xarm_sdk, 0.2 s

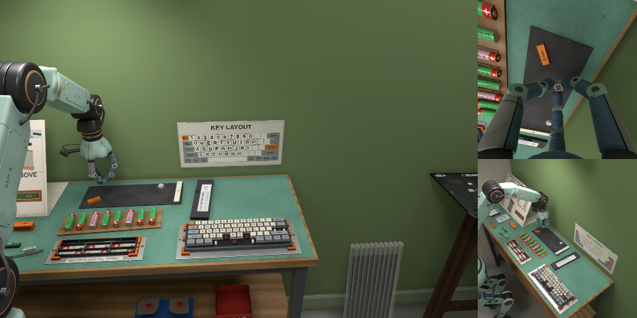R 536 73 71, 0 0 -100, 100 0 0, 14, tips 0 -14 147, 14 7 146, -13 7 147. Base. Camera -372 -505 716, 86 11 -50, 14 -99 1
arm.set_servo_cartesian([535.6, 72.9, 71.4, -180.0, 0.0, 90.2])
arm.set_gripper_position(83)
arm.move_thumb(0.0, -14.4, 146.7)
arm.move_index(13.6, 7.3, 146.5)
arm.move_middle(-12.9, 7.5, 147.0)
base.move(0.0, 0.0, 0.0)

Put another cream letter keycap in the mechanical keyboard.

arm.set_servo_cartesian([519.8, 23.2, 84.9, -179.4, 0.1, 74.9])
arm.set_gripper_position(0)
arm.move_thumb(0.0, -11.2, 145.7)
arm.move_index(9.3, 5.4, 144.9)
arm.move_middle(-8.3, 5.0, 144.6)
